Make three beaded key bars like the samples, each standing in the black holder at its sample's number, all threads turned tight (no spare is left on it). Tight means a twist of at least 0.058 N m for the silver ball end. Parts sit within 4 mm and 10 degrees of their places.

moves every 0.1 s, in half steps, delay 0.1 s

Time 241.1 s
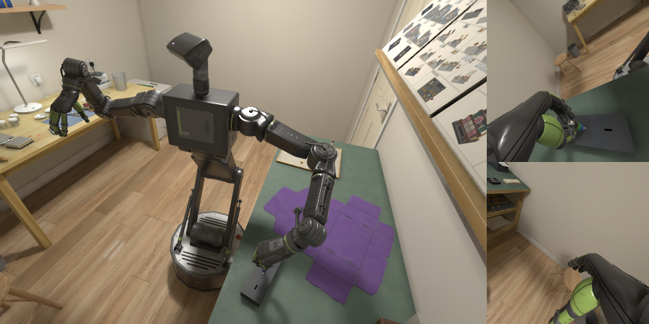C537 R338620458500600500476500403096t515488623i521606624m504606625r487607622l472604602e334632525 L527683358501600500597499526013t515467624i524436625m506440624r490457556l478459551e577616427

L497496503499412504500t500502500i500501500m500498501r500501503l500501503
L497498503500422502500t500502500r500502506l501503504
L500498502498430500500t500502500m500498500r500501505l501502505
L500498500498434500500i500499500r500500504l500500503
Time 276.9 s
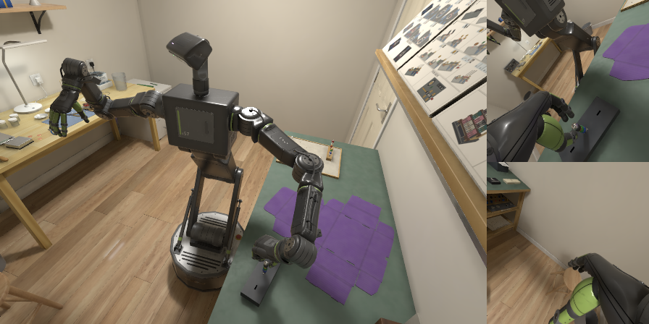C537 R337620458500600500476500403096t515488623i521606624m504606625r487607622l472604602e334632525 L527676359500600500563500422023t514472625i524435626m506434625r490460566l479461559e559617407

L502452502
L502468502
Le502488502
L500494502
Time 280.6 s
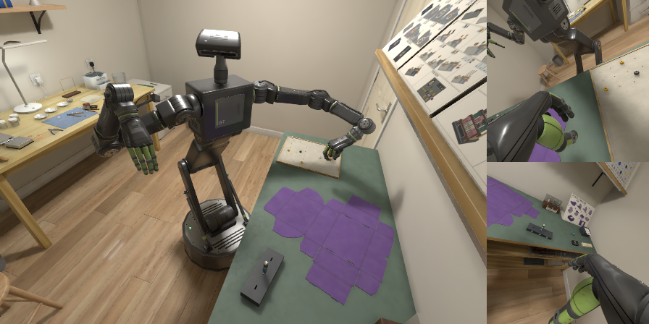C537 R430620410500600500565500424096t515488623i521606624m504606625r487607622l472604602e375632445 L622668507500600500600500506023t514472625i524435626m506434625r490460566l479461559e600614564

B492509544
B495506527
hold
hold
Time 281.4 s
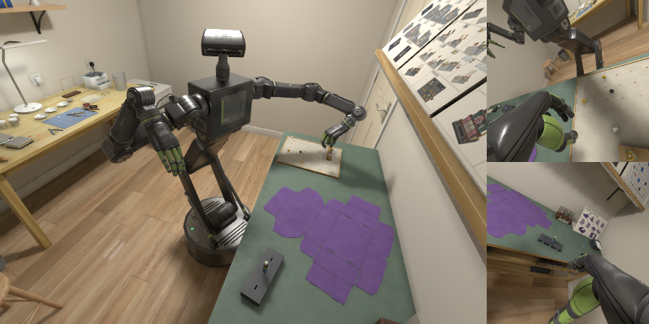C537 R444620410500600500573500431096t515488623i521606624m504606625r487607622l472604602e384632440 L623668526500600500599500517023t514472625i524435626m506434625r490460566l479461559e597614579

L496488509500494500500
L493478513500484500500
L489484522498466498500
L484498533498448500500
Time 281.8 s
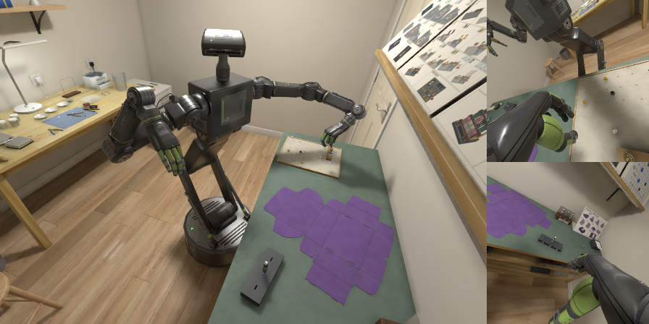C537 R444620410500600500573500431096t515488623i521606624m504606625r487607622l472604602e384632440 L623666528500600500597500525023t514472625i524435626m506434625r490460566l479461559e596613585

L483508541500436500500
L483510541500434500500
L483512539498436500500
L481512539498436500500
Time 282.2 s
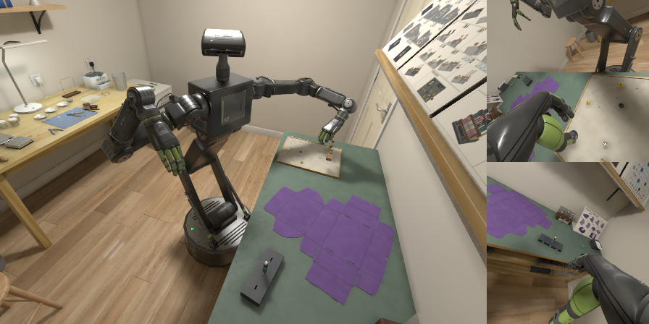C537 R444620411500600500573500431096t515488623i521606624m504606625r487607622l472604602e384632440 L619668536500600501576499565023t514472625i524435626m506434625r490460566l479461559e588613605

L482510537498436500500
L482510537498438500500
L481512539498438502500
L483512539500436502500
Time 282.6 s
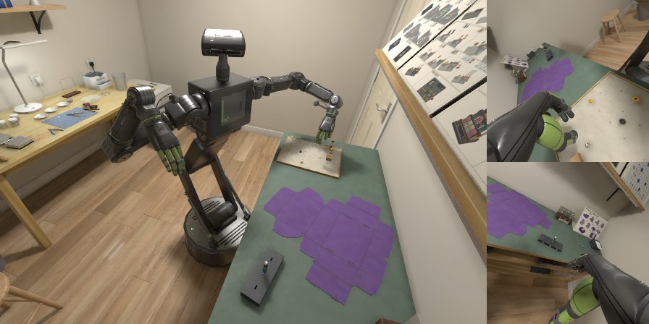C537 R444620411500600500573500431096t515488623i521606624m504606625r487607622l472604602e384632440 L615671545500600500532500595023t514472625i524435626m506434625r490460566l479461559e577610621

L483510539500436500500
L484510537500436500500e439482552
L484512537498436500500e436484547
L484512535498436500500
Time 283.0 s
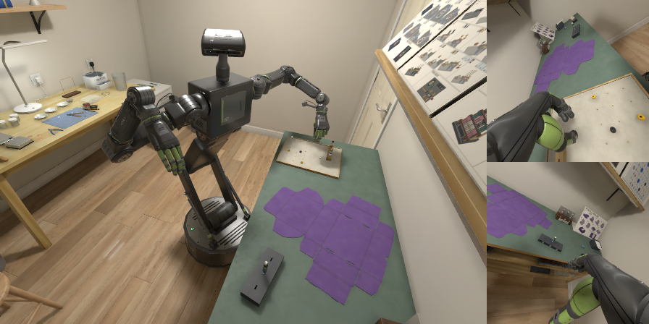C537 R443620411500600500573500431096t515488623i521606624m504606625r487607622l472604602e384632440 L612673553500600500491500600023t514472625i524435626m506434625r490460566l479461559e563605633

L484512537500436500500
L484510537500436500500
L484510535500436500500e457476519
L484512535500438500500e459488520
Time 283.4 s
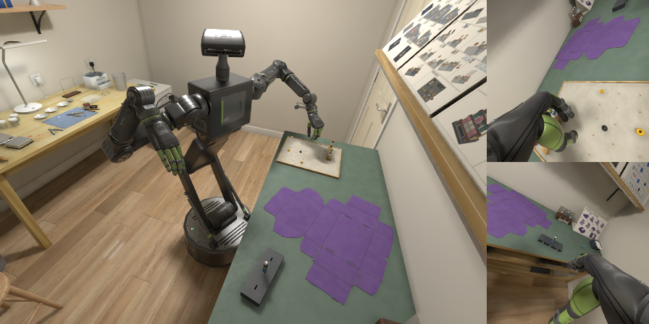C537 R443620411501600500573500431096t515488623i521606624m504606625r487607622l472604602e384632440 L608676561500600500446500584023t514472625i524435626m506434625r490460566l479461559e553599638

L486512536500436500500e464504517
L485510538500434500500e464516517
L487510538500434500500e468526515
L487512538500434498500
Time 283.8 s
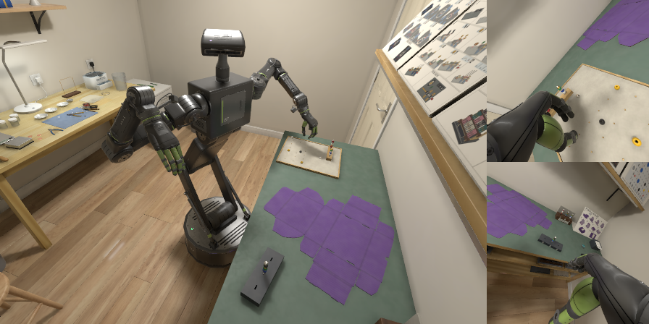C537 R443620411501600500573500431096t515488623i521606624m504606625r487607622l472604602e384632440 L604679570499600500411499546023t514472625i524435626m506434625r490460566l479461559e545602642

L488512536500436498500
L486512536500436500500
L486512536500436500500
L485512538500436500500
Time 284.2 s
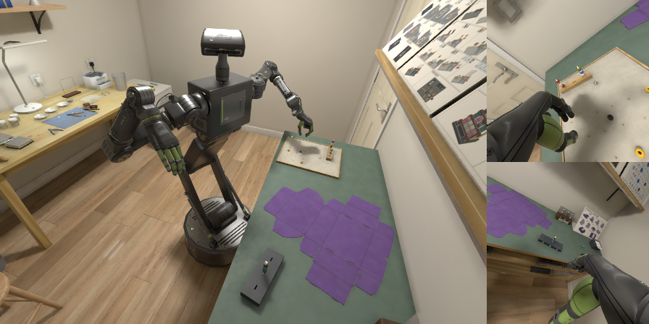C537 R443620411501600500573500431096t515488623i521606624m504606625r487607622l472604602e384632440 L601681577500600500400500506023t514472625i524435626m506434625r490460566l479461559e543606643

L486512536500436500500e515520499
L486512536500436502500e518520494
L486514536500436502500e525514491
L484514537500436502500e527510488
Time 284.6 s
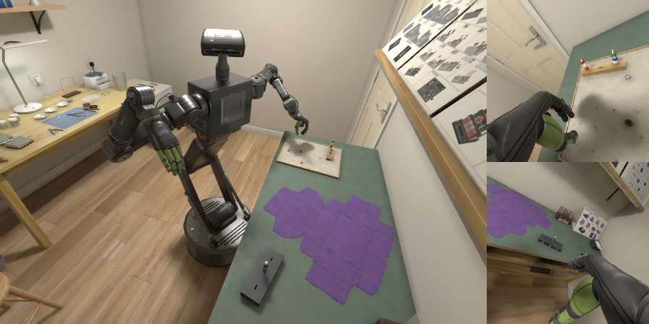C537 R443620411501600500573499431096t515488623i521606624m504606625r487607622l472604602e384632440 L598684585500600500409500459023t514472625i524435626m506434625r490460566l479461559e546610642

L485514538500436500500e525512489
L485512538500436500500e523512489
L484512537500436502500e521514488
L484512535500438502500e521504490
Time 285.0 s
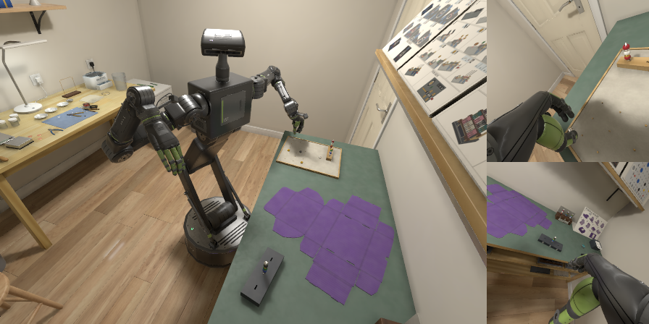C537 R443620411501600500573499431096t515488623i521606624m504606625r487607622l472604602e384632440 L594687594501600500437500422023t514472625i524435626m506434625r490460566l479461559e550612640

L487512530502446502500e522494493
L491508523502458500500
L495504513500476500500
hold
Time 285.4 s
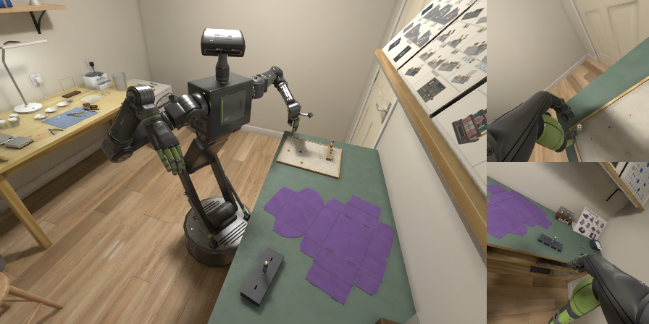C537 R443620411501600500573500431096t515488623i521606624m504606625r487607622l472604602e384632440 L591689600500600500470500405023t514472625i524435626m506434625r490460566l479461559e553612638

hold
L502500498
L502500498
hold
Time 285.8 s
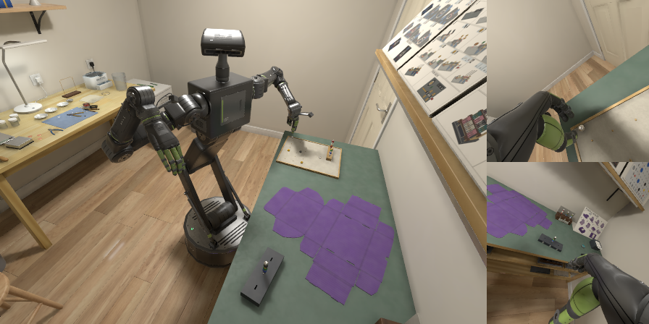C537 R443620411501600500573500431096t515488623i521606624m504606625r487607622l472604602e384632440 L592689600500600500470500404023t514472625i524435626m506434625r490460566l479461559e553612639

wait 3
L500500498
hold
L502500498
hold
hold
L502514498t501499500m500501500
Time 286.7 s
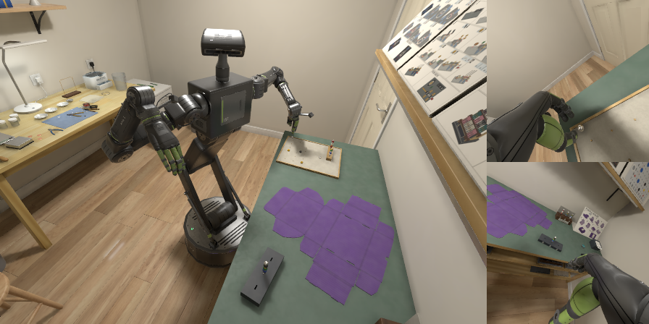C537 R443620411501600500573500431096t515488623i521606624m504606625r487607622l472604602e384632440 L592689600500600500470500405023t514472625i524435626m506434625r490460566l479461559e553612638

L504530499
L504536499
L504534499t500499500
L502526498
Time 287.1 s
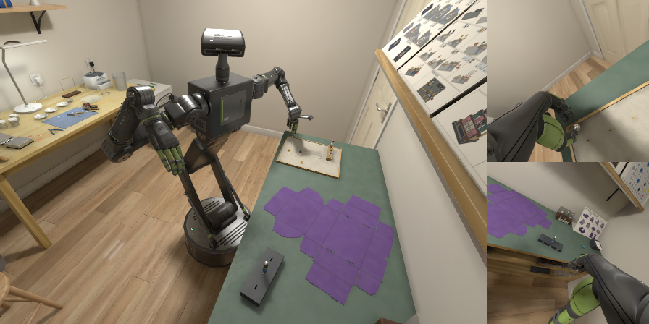C537 R443620411501600500573500431096t515488623i521606624m504606625r487607622l472604602e384632440 L592696600500600500470500405021t515472625i524435626m506435625r490460566l479461559e558612636

L500518498
L500510498
hold
hold
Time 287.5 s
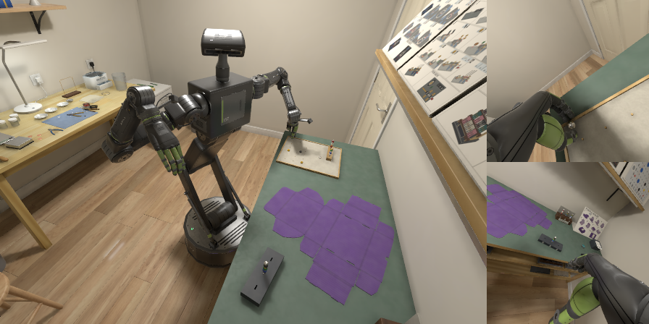C537 R443620411501600500573500431096t515488623i521606624m504606625r487607622l472604602e384632440 L592699600500600500470500405021t515471625i524435626m506435625r490460566l479461559e560612635

hold
Lt500494500i500506500m500505500
hold
Lt500495500i500506500m500505500
Lt500495500i500506500m500505500
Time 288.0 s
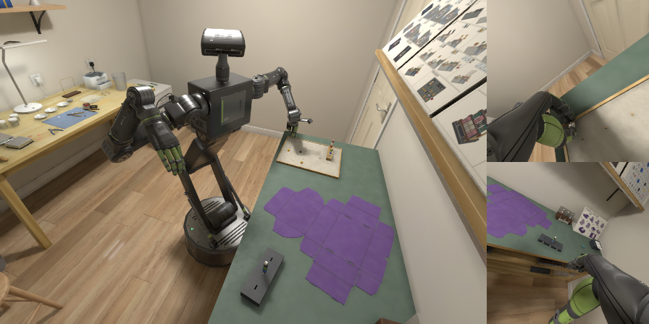C537 R443620411501600500573500431096t515488623i521606624m504606625r487607622l472604602e384632440 L592699600500600500470500405010t515466625i524441626m506440625r490460566l479461559e560612635

Lt500495500i500506500m500505500
Lt500499500i500507500m500501500
Lt500496499i499502499m500502499
L500500500t500495498i499501498m500503498r500500498l500500499
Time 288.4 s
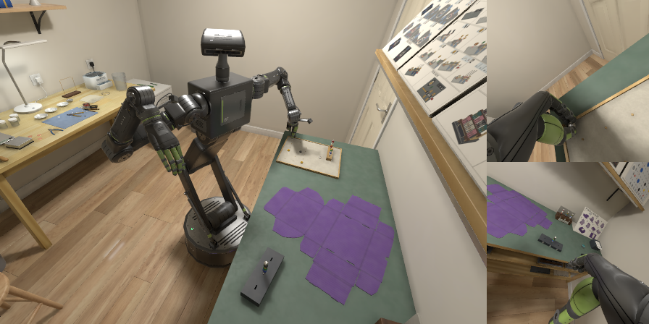C537 R443620411501600500573500431096t515488623i521606624m504606625r487607622l472604602e384632440 L592699600500600500470500404005t515464625i524447626m507442626r490460566l479461559e560612635

Lt500492498i499502499m500505498r500500497l500500497
Lt500493498r500500497
Lr500500497
Lr500499498l500500499
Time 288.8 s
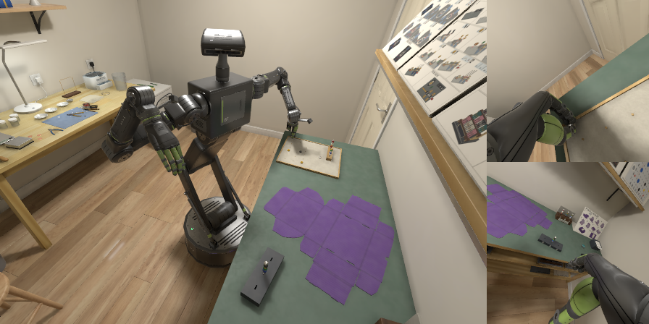C537 R443620411501600500573500431096t515488623i521606624m504606625r487607622l472604602e384632440 L592699600500600500470500405003t515463625i524447626m507442626r490460562l479460556e559611635

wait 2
L501500496
L498500489
L496500483
L494500482
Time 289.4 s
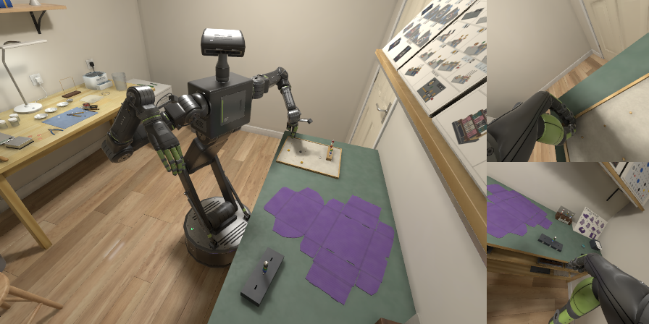C537 R443620411501600500573500431096t515488623i521606624m504606625r487607622l472604602e384632440 L592699598500600500471500404002t515462624i524447626m507442626r490459562l479460556e561612634

L494502482
L494502482
L494500482
L496500483
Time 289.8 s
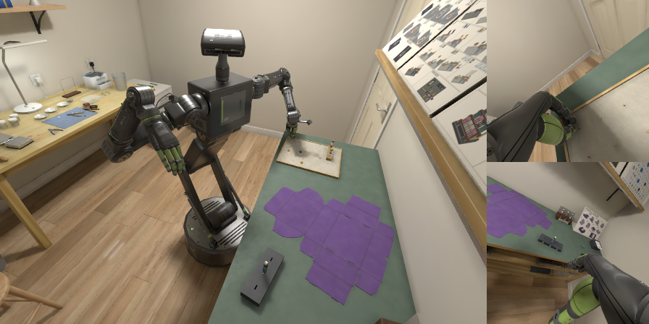C537 R443620411501600500573500431096t515488623i521606624m504606625r487607622l472604602e384632440 L590699594500600500470500404002t515462624i524447626m507442626r490459562l479460556e564612632

L497502487
hold
hold
hold
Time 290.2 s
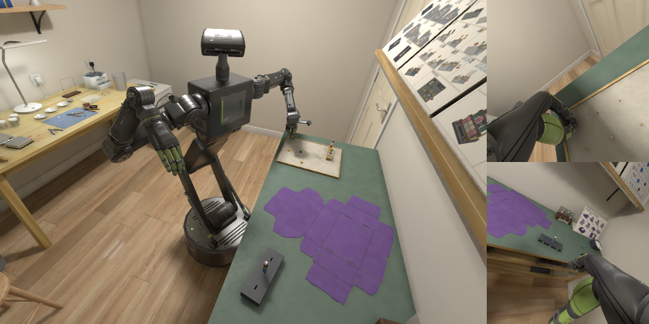C537 R443620411501600500573500431096t515488623i521606624m504606625r487607622l472604602e384632440 L589699593500600500470500404002t515462624i524447626m507443626r490459562l479460556e566612631

Lt500498499i500500499m500503499
Lt500499500i500499500m500499500
Lt500502500i500498500m500497500
Lt500504500i500496500m500495500
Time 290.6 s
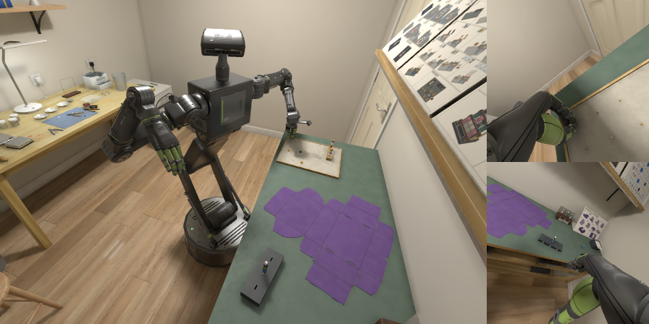C537 R443620411501600500573500431096t515488623i521606624m504606625r487607622l472604602e384632440 L589699593500600500470500404004t516463625i524446626m507441626r490459562l479460556e566612631

Lt500511500i501488500m500490500r500500501l500500501
Lt500510500i500486500r500500502l500500502
Lt500505500i500492500m499497500
Lr500500502l500500502
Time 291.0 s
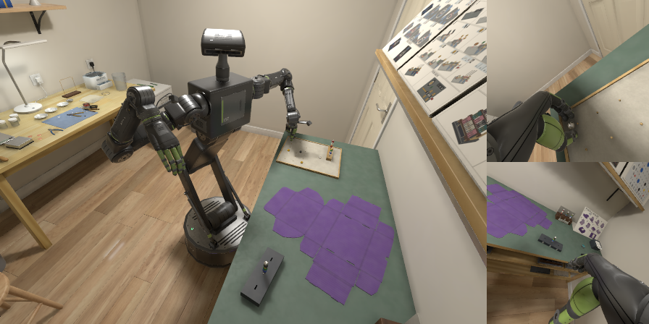C537 R443620411501600500573500431096t515488623i521606624m504606625r487607622l472604602e384632440 L590699593500600500470500404025t515473625i524433625m507432626r490459563l478460557e566612631

Li500501500m500502500r500500502
Lr500500502
L502490500l501500501
L500476500
L500466500
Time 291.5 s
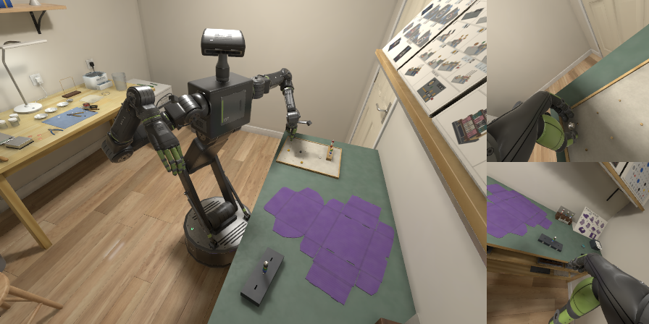C537 R443620411501600500573500431096t515488623i521606624m504606625r487607622l472604602e384632440 L590698593500600500470500404023t515472625i524434625m507434626r490459566l479461559e564612632

L500464500
L500468500
L500474498
L502484498
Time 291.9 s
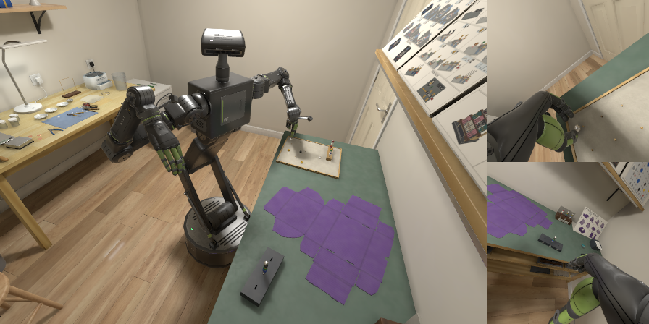C537 R443620411501600500573500431096t515488623i521606624m504606625r487607622l472604602e384632440 L589690593500600500470500404023t515472625i524434625m507434626r490459566l479460559e561612634

hold
L500498500
L500498500
hold
hold
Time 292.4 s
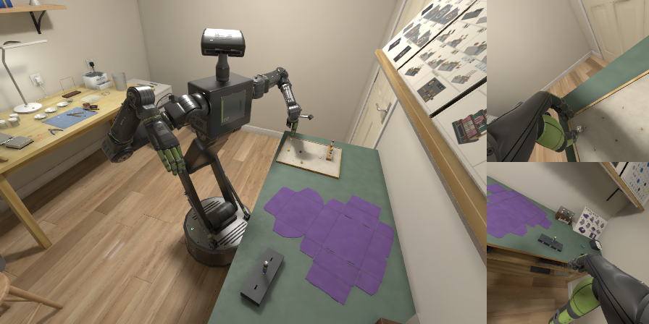C537 R443620411501600500573500431096t515488623i521606624m504606625r487607622l472604602e384632440 L589689593500600500470500405023t515472625i524434625m507434626r490459566l479460559e560612635

L500520500
L498540502
L498544502
L500538500
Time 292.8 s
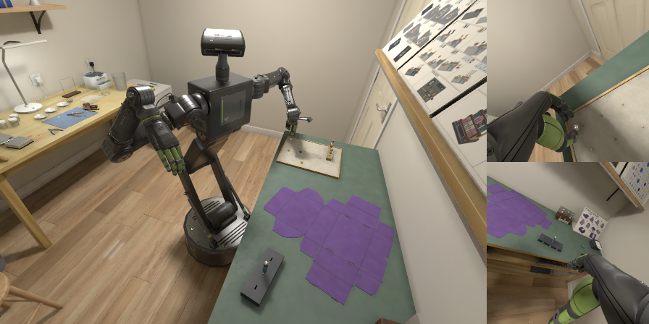C537 R443620411501600500573500431096t515488623i521606624m504606625r487607622l472604602e384632440 L589696593500600500470500404023t515472625i524434625m507434626r490459566l479460559e564611632

L500532498
L500522500
L500510500
L500504500
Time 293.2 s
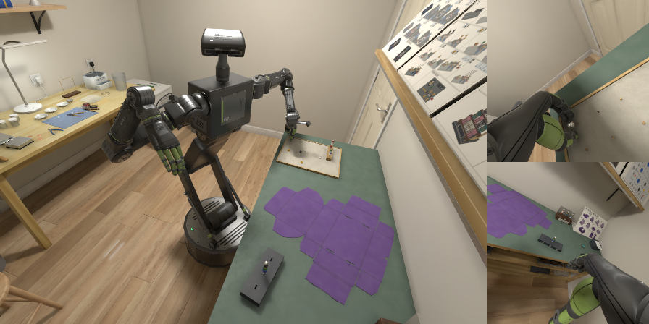C537 R443620411501600500573500431096t515488623i521606624m504606625r487607622l472604602e384632440 L589700593501600500470500404023t515472624i524434625m507434625r490459566l479460559e567611630

hold
Lt499500500m499500500
Lt499495500i500505500m499505500
Lm500505500
Lt500495500i500505500m500505500
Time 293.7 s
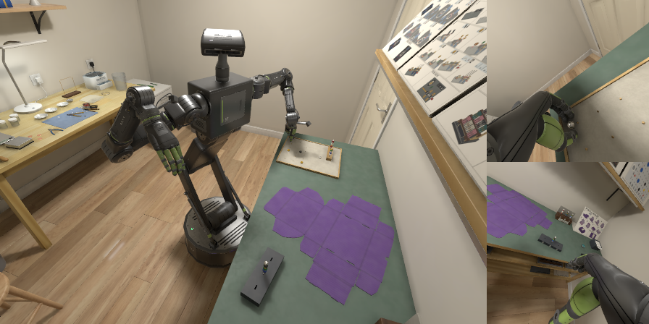C537 R443620410501600500573500431096t515488623i521606624m504606625r487607622l472604602e384632440 L589700593501600499470500405018t515471625i524438626m506438625r490459566l479460559e567611630

Lt500494500i500505500m500505500
Lt500493500i500505500m500505500
Lt500493499i500506500m500505500
Lt500491499i500506500m500505500
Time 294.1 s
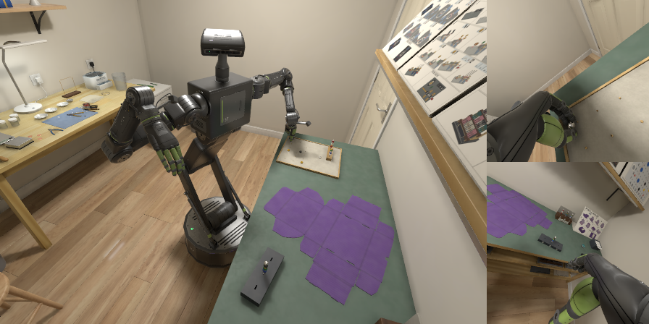C537 R443620410501600500573500431096t515488623i521606624m504606625r487607622l472604602e384632440 L589700593501600499470499405009t515468626i524444626m506444626r490459566l479460559e566611630

Lt500495499i500503500m500501500
Lt500491497i499502498m500502498
Lt501488496i498503498m500503498r500500497l500500497
hold
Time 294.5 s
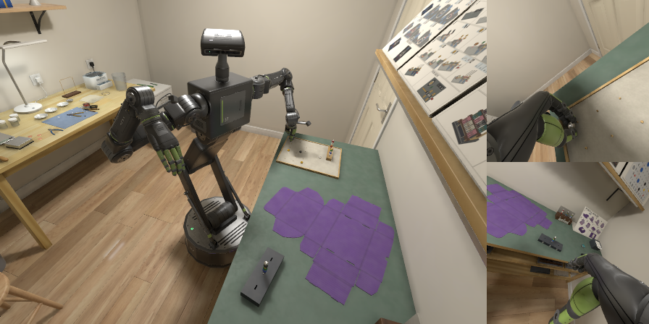C537 R443620410501600500573500431096t515488623i521606624m504606625r487607622l472604602e384632440 L589700593501600499470499405007t515467625i524445626m506444625r490459564l479460557e566611630

Lt501488497i499504499m500504499r500500497
Lt500489497m500504498r500500497l500500498
hold
Li499505498r500500497l500499498
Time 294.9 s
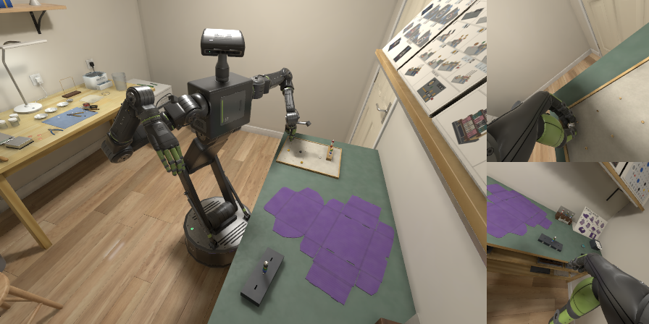C537 R443620410501600500573500431096t515488623i521606624m504606625r487607622l472604602e384632440 L589700593501600499470500405007t516467625i524445626m506445625r490460561l479460555e566611630

hold
Lr499499498l500499498
L502494502
L502482502
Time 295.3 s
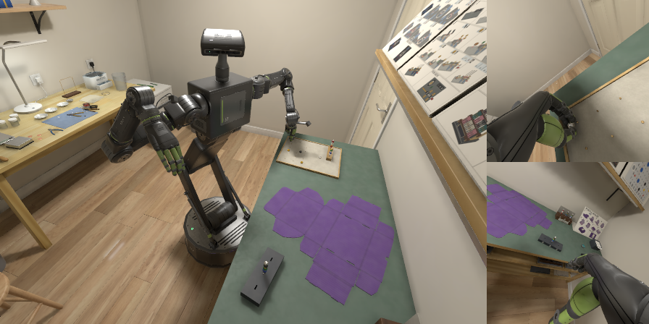C537 R443620410501600500573500431096t515488623i521606624m504606625r487607622l472604602e384632440 L589700593500600500470500404007t515467625i524445625m507444625r490459559l478459553e566611631

L509466498r500499499
L518454492
L547456480
L579464468
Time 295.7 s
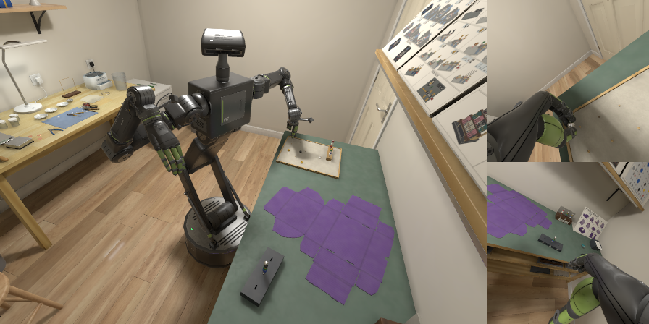C537 R443620411501600500573499431096t515488623i521606624m504606625r487607622l472604602e384632440 L596691591500600500470500404007t515466625i524445626m507444625r490458558l478459553e565611632

L595468460
L600468457
L599468459
L595468460
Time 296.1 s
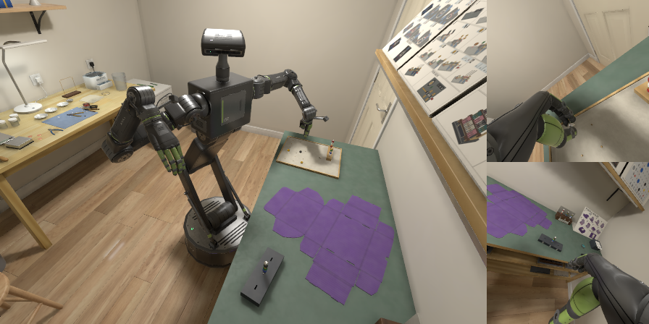C537 R444620411500600500573500431096t515488623i521606624m504606625r487607622l472604602e384632440 L617684582500600500470500404007t515466625i524445626m507444625r490458558l478459553e575611623

L595466460500500500500
L595466462
L597468462
L593470461
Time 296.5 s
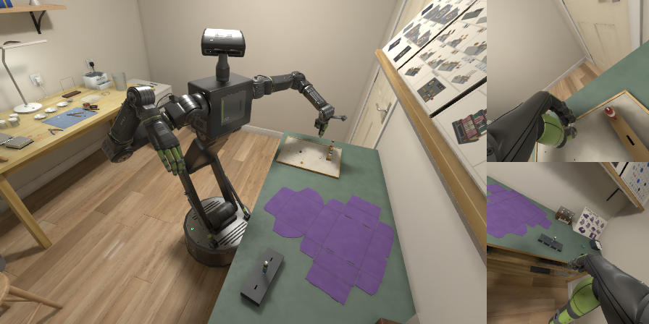C537 R444620411501600500573500431096t515488623i521606624m504606625r487607622l472604602e384632440 L638678573499600500471499404007t515466625i524445626m507444625r490458558l478459553e585610610

Re500498500 L577478466e536488438
L561490475
L536502487
L513514497
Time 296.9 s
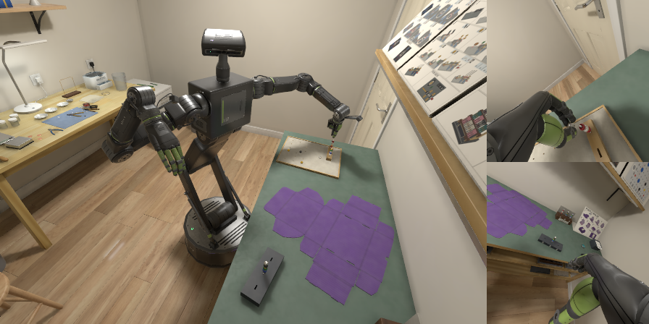C537 R444620410500600500573500431096t515488623i521606624m504606625r487607622l472604602e384632440 L649677568499600500470499404007t515466625i524445626m507444625r490458558l478459553e591608599

hold
L498504502
hold
hold
